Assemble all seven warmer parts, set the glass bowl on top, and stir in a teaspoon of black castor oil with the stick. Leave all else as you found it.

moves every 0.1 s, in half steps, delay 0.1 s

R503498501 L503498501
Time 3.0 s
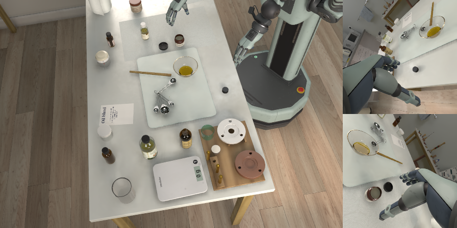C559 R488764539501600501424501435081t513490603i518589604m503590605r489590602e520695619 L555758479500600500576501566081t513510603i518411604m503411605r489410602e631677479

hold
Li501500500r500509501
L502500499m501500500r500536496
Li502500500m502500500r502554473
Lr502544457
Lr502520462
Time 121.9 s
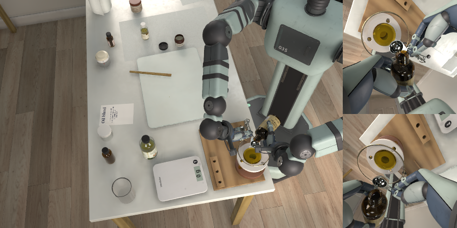C559 R549756385594523525472594518000t512536604i519539604m506542604r491536547e522688438 L563748386495503600503400503042t513488604i518434606m504433605r490436602e627690362

Rm498488492
hold
hold
hold
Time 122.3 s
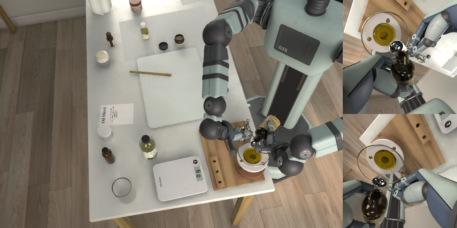C559 R549756385594523525472594518000t512536604i519539604m505542604r491536547e522688438 L563748386495503600503400503042t513488604i518434606m504433605r490436602e627690362

hold
hold
hold
hold
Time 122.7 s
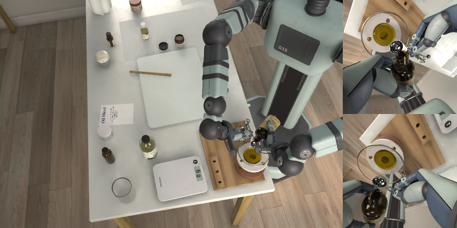C559 R549756385594523525472594518000t512536604i519539604m505542604r491536547e522688438 L563748386495503600503400503042t513488604i518434606m504433605r490436602e627690362

hold
Rm498487491
hold
hold
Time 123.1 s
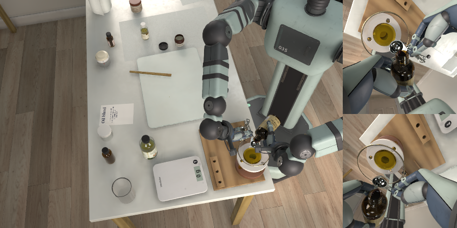C559 R549756385594523525472594518000t512536604i519539604m506542604r491536547e522688438 L563748386495503600503400503042t513488604i518434606m504433605r490436602e627690362

hold
Rm498488492
hold
L501492502508500493500
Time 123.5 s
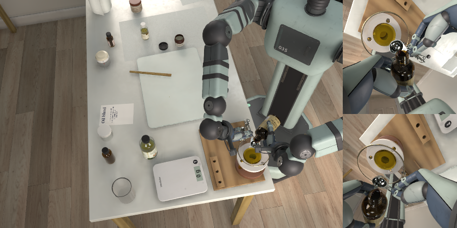C559 R549756385594523525472594518000t512536604i519539604m505542604r491536547e522688438 L563748386495503600503400503042t513488604i518434606m504433605r490436602e627690362

Rm498487491 L501488502516500485500
L499490503
hold
L501502504495500504500
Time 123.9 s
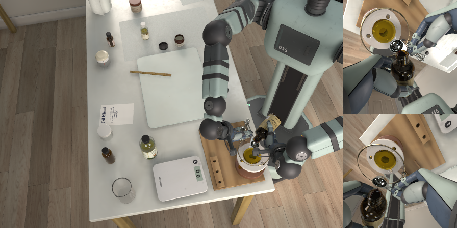C559 R549756385594523525472594518000t512536604i519539604m506542604r491536547e522688438 L563746385495496600496400496042t513488604i518434606m504433605r490436602e623690363

Rm498488492 L504504505490500508500
hold
L501500504497500503500
Rm498487491
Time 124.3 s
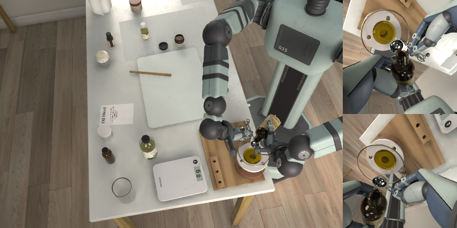C559 R549756385594523525472594518000t512536604i519539604m505542604r491536547e522688438 L564747386495500600500400500042t513488604i518434606m504433605r490436602e626690363

hold
hold
Rm498488492
hold
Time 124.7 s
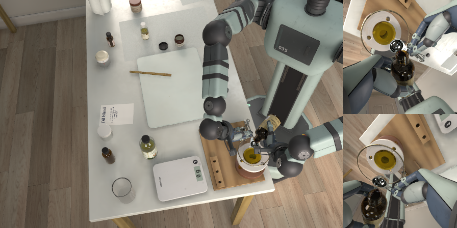C559 R549756385594523525472594518000t512536604i519539604m506542604r491536547e522688438 L563747386495500600501400500042t513488604i518434606m504433605r490436602e626690363

hold
Rm498487491
hold
hold
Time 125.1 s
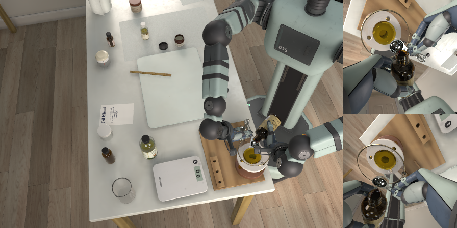C559 R549756385594523525472594518000t512536604i519539604m506542604r491536547e522688438 L564747386495500600501400500042t513488604i518434606m504433605r490436602e626690363

hold
hold
hold
hold
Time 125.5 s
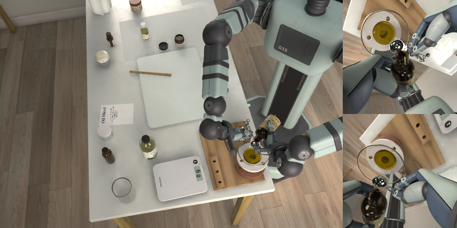C559 R549756385594523525472594518000t512536604i519539604m506542604r491536547e522688438 L564747386495500600501400500042t513488604i518434606m504433605r490436602e626690363

hold
hold
hold
L499492503508500493500
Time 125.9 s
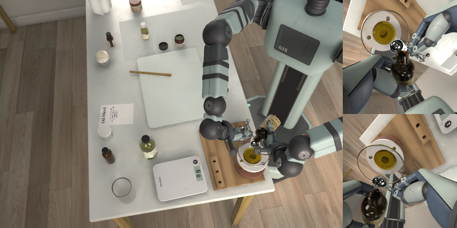C559 R549756385594523525472594518000t512536604i519539604m506542604r491536547e522688438 L564747386495500600501400500042t513488604i518434606m504433605r490436602e626690363

L498488501516500485500
L498490501513500489500
hold
L502502506495500504500
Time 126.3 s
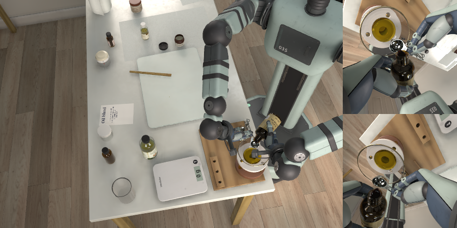C559 R549756385594523525472594518000t512536604i519539604m506542604r491536547e522688438 L563746385495493600494400492042t513488604i518434606m504433605r490436602e622690364

L504504505488500509500
hold
L501500504497500503500
L500500504
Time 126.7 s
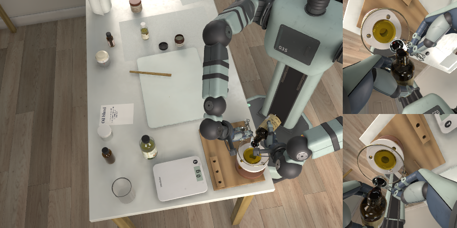C559 R549756385594523525472594518000t512536604i519539604m506542604r491536547e522688438 L564746385495497600498400497042t513488604i518434606m504433605r490436602e624690363

hold
hold
hold
hold
